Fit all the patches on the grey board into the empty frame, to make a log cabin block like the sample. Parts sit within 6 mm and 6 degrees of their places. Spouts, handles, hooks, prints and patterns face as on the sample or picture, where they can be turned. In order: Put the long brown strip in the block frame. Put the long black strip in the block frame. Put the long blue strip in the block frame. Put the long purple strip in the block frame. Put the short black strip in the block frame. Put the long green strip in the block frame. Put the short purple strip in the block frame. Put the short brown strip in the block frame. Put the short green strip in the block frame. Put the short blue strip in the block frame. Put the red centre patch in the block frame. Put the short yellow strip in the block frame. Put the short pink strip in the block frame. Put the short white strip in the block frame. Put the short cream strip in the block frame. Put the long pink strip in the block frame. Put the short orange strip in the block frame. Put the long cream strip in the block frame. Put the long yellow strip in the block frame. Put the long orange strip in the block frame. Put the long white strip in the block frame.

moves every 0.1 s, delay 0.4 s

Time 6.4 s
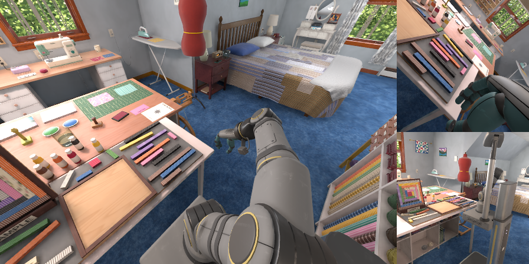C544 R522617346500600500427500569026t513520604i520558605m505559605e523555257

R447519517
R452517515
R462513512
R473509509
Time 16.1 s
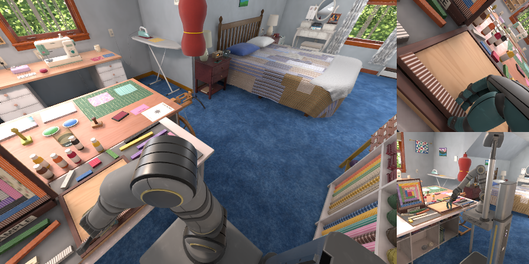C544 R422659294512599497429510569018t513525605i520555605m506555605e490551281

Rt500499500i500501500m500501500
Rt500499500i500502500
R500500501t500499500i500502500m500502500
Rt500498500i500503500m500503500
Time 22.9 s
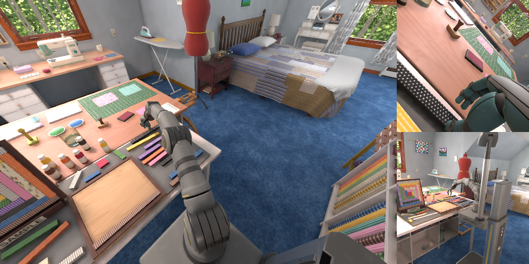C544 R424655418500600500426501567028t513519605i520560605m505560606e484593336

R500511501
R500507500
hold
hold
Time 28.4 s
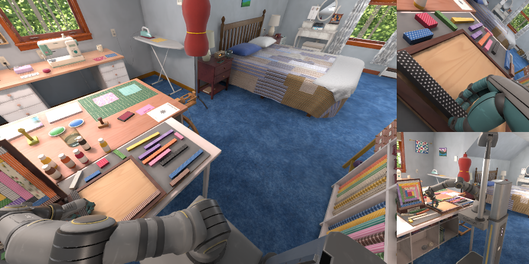C544 R391658298488599496567511573018t513525604i520555605m506555605e453582262

R499502500
hold
hold
R500500501
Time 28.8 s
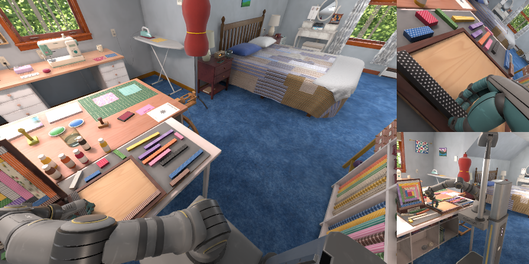C544 R391659298490599494568511573018t513525604i520555605m506555605e452583263

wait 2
Rt500507498i500496499m499496499
Rt500502500i500499500m500499500
Rt500499500i500501500m500501500
Rt500499500i500501500
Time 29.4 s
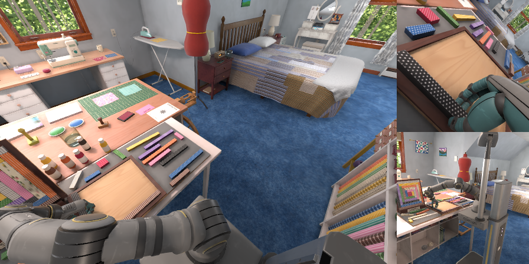C544 R391659298491599494568511573018t512524604i520555605m505555605e452584263

Rt500498500i500502500m500502500
Rt500498500i500502500m500502500
Rt500497500i500503500m500503500
Ri500502500m500502500
hold
Rt500499500
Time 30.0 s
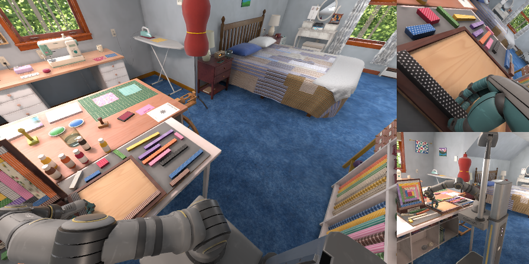C544 R391659298491599494568511573022t512522604i520557606m506557605e452584263

R501498501
R501489501
R501479502t501499500
R503477508500497500500
R507483518500493499500
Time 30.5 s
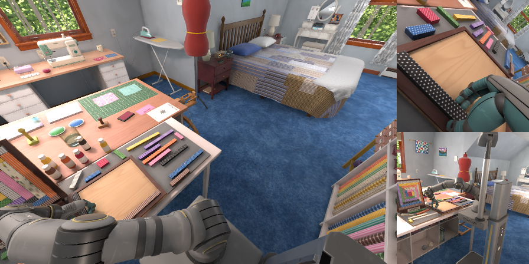C544 R391659298491599494568511573027t512520604i520560606m506560605e452584263

R513490531500489499500
R519494543500486499500
R525496552501484499500
R529497557501484499500
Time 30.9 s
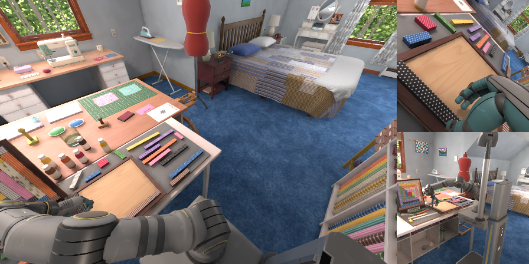C544 R392653300491599493565511575028t513519604i520560606m506560605e454580264

R531497557501484499500
R533497556501484499500
R535497554501483500500
R536497552501483500500
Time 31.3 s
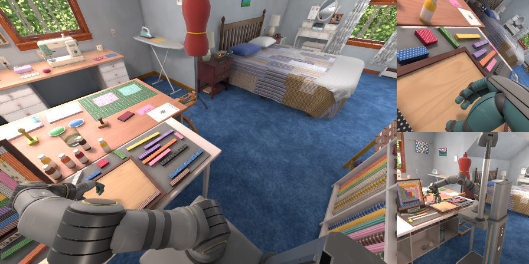C544 R400651318494600493550510586028t513519604i520560606m506560605e459572268

R538497549501484500500
R539498547502484499500
R541498545502484499500
R542499542502484499500
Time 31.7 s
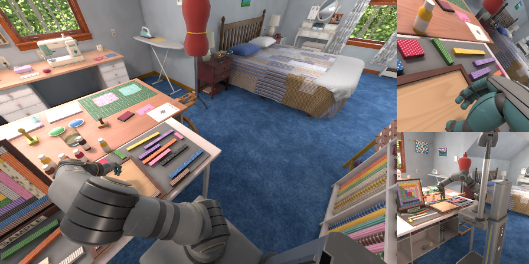C544 R412650337496600492531509595028t513519604i520560606m506560605e465565274

R544499540501484500500
R546499538501484500500
R548499536501484500500
R549500534501484500500
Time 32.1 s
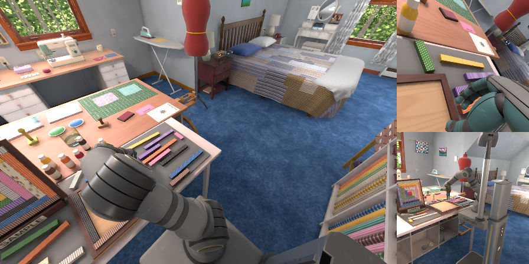C544 R427649354498600494511507599028t513519604i520560606m506560605e472559281

R550500532501484500500
R551501530501484500500
R550501526502484500500
R549501523502485500500
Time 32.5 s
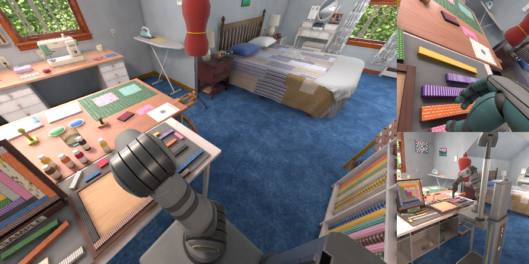C544 R444649367500600494490506599028t513519604i520560606m506560605e482555289

R549500521501486500500e534498517
R550501519501487500500e532500515
R551501518501486500500e532502514
R555501517501485500500
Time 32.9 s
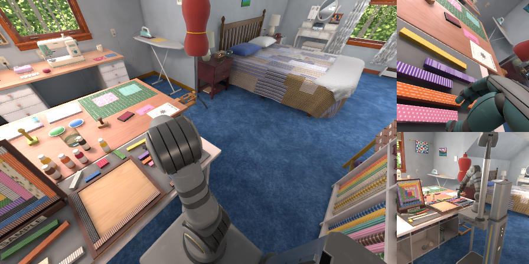C544 R461650377500600496471504596028t513519604i520560606m506560605e494553297

R560501516501484500500
R564502514502483501500
R565503512502483501500
R562503509502483500500
